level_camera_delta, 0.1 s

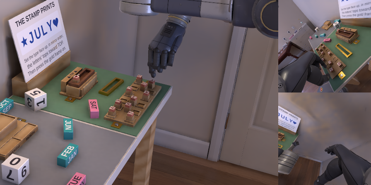R 209 300 1377, 0 100 0, -81 0 59, 96, tips 15 -12 123, 21 106 124, 4 106 125, -13 107 122, -28 104 102. L 101 585 1174, 0 100 -1, 52 1 85, 11, tips 16 -28 124, 15 -65 126, 7 -43 74, -10 -40 66, -22 -39 59. Camera 1451, 4 49 87, 100 -9 0

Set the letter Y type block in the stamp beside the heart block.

R499500499500500500500 L500505499500500499501t500500500i500499500m500500499r500500499l500500499
